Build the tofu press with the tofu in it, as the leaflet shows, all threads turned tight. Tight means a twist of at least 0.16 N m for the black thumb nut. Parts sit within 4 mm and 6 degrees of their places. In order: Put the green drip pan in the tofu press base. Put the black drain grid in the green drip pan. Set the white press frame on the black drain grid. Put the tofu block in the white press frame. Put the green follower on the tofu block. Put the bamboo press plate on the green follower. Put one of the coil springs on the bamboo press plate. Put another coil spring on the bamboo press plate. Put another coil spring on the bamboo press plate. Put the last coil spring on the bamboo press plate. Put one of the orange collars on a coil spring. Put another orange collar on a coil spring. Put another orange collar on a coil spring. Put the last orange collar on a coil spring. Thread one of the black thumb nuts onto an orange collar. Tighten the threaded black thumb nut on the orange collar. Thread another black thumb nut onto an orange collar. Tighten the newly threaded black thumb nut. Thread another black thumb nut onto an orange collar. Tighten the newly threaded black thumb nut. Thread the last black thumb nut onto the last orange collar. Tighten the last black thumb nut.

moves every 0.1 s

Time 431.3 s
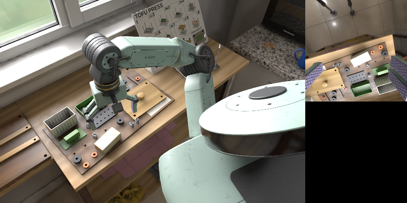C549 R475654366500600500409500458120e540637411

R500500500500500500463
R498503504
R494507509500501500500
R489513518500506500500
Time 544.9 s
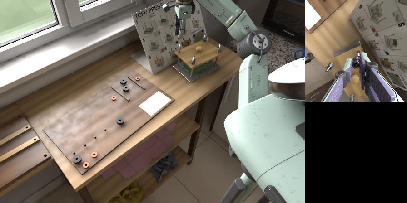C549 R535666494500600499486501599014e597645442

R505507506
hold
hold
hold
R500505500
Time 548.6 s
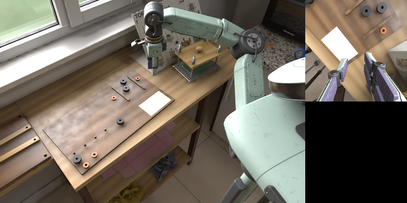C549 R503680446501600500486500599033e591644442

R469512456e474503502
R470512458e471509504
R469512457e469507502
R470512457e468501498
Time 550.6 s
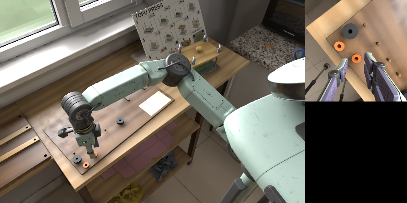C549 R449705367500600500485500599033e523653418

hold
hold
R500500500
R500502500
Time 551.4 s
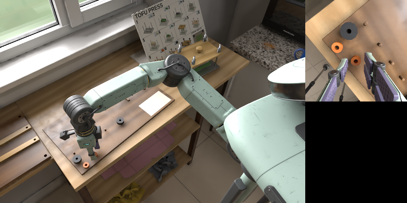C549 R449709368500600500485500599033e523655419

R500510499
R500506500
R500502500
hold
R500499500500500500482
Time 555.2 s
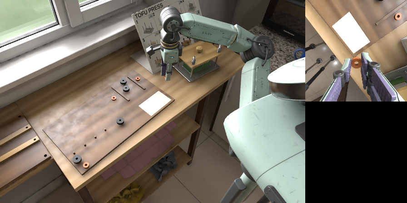C549 R521678442500600500485500599019e605651444

R535487536e526499492
R535487537e526491487
R536486537e523489486
R536485536
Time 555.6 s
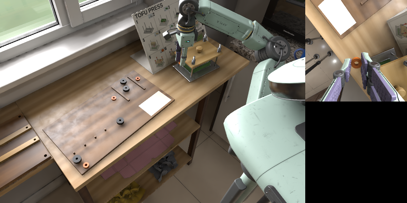C549 R537672458500600499485500599019e616649439

R534488535
R529492530e510497494
R521499522e509498495
R513506513e507502498
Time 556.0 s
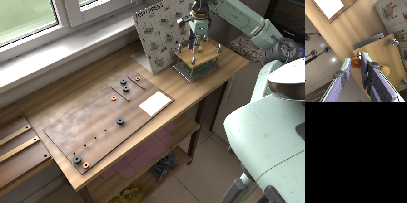C549 R548668470500600499485501599019e622649437

R505507506
hold
hold
hold
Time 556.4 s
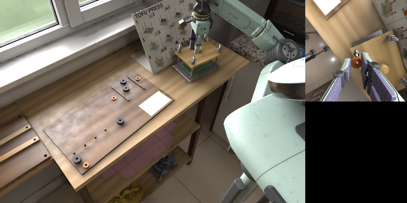C549 R551670473500600500485500599019e623649436

R500505500
R500509500
R500514500
R500516500
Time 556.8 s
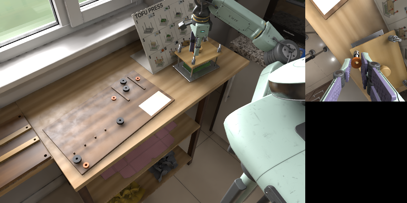C549 R551674473500600500485500599019e624651437

R501516500e506501497
R501515500e507494493
R500512500e505495495
R500508500
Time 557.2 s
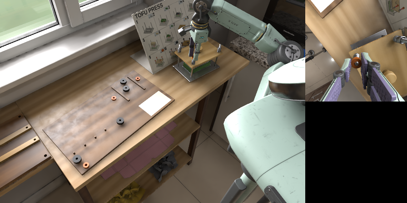C549 R551680473500600500485500599019e626651435

hold
hold
hold
hold
R500500500500500500512
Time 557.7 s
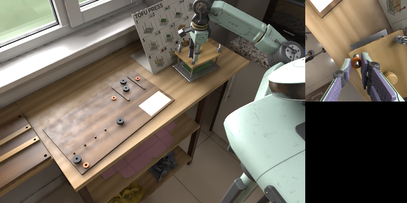C549 R551681473500600500485500599019e627651435

hold
hold
hold
R499499500
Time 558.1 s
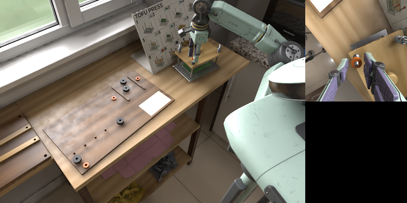C549 R551681473500600500485500599031e627651435

R499492499
R497484497
R490477489
R481476480
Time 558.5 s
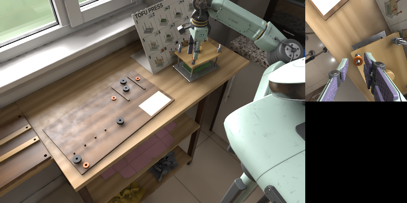C549 R549675471500600500485500599031e624648435

R473484471500502500500
R467495465500504500500
R465504463500506500500
R463509462499507500500
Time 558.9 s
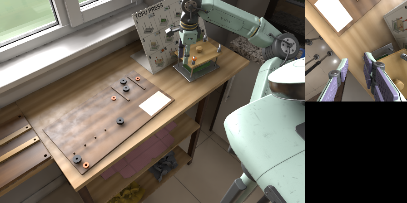C549 R535671456500600501490499600031e617642434

R463511462499508500500e476501510
R465512463500509500500e474506513
R465512462500509500500e471508514
R465511462499508501500e469505511
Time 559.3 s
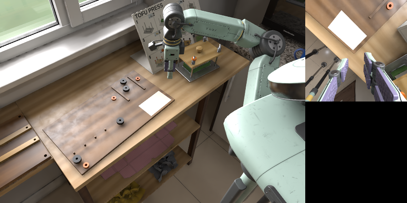C549 R520676439501600501503499600031e605642439

R464512462499508501500e464508512
R465512463500509500500e463504508
R465511464500509500500e461503505
R463511462500509501500e458505504
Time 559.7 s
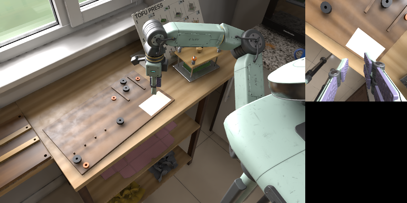C549 R504681422501600500516499599031e588644442

R463512462499508501500e455509504
R465512463499508501500e454510501
R465511463500509501500e457502494
R465511463500509501500e455504491
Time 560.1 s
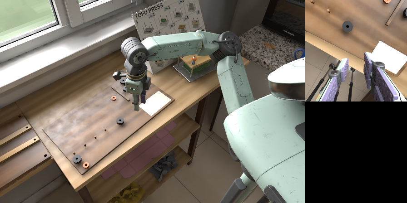C549 R488687405501600500529500596031e568646441

R464511462500508501500e452509490
R464512462500508500500e454505486
R465512463500508500500e459499481
R464511462500509501500e459501479
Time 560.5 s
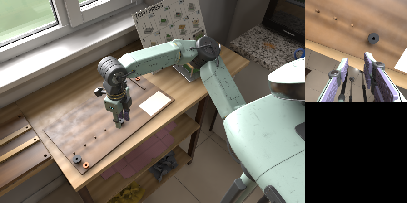C549 R473692388501600500541499591031e548648435

R464511462500509501500e457512480
R464512462500509501500e457514477
R464512464500508501500
R464511463500508501500
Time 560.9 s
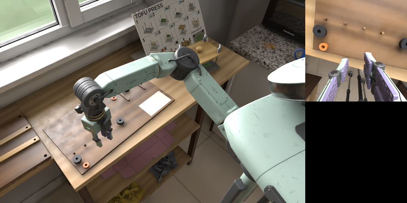C549 R457697372501600500553499585031e529652423

R466511464500506501500
R469512468500504501500
R478515478
R488516488
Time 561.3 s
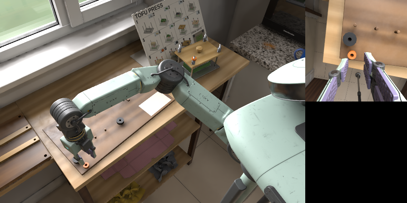C549 R445703358501600501559499581031e516655410

R494510496
hold
hold
hold
